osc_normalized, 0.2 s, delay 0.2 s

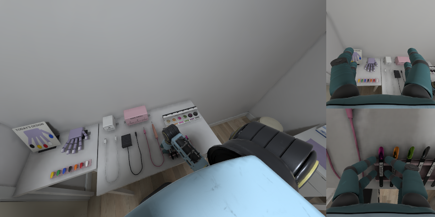R 313 -211 822, 0 0 -100, -20 -98 0, 17, tips 19 -16 131, 19 17 131, -19 16 131, -19 -16 131. L 437 318 1331, 88 -31 -37, -27 -95 14, 112, tips 19 66 131, 19 -66 131, -19 -66 131, -19 66 131. Base. Head -33 50. Camera 117 -40 1535, 54 -35 -76, -54 -84 0

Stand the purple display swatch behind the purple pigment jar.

[0.000, 0.000, 0.000, -0.001, 0.003, -0.001, 0.84, 0.002, 0.025, -0.004, 0.000, -0.030, 0.002, 0.000, -0.024, 0.000, 0.000, 0.026, -0.001, 0.000, 0.000, 0.000, 0.000, 0.000, 0.000, -1.00, 0.000, 0.000, 0.000, 0.000, 0.000, 0.000, 0.000, 0.000, 0.000, 0.000, 0.000, 0.000, 0.000, 0.000, 0.000, 0.000, 0.000]
